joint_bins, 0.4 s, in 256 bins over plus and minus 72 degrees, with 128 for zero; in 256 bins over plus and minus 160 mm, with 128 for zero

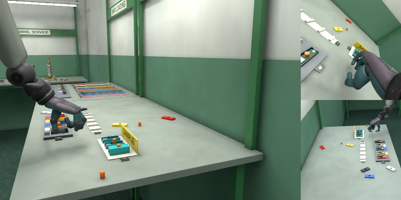R joints 17 47 21 128 -13 -27 -21, 456 89 44, 4 2 -100, 88 47 5, 15, tips 17 26 106, 17 68 108, 7 43 74, -10 40 66, -21 39 59. Torso joints 745. Base. Camera 758 -671 302, -5 98 -19, 100 5 -1

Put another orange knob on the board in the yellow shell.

167 143 151 101 91 161 132 41 128 128 128 128 128 128 128 128 128 128 128 128 128 128 128 128 128 128 128
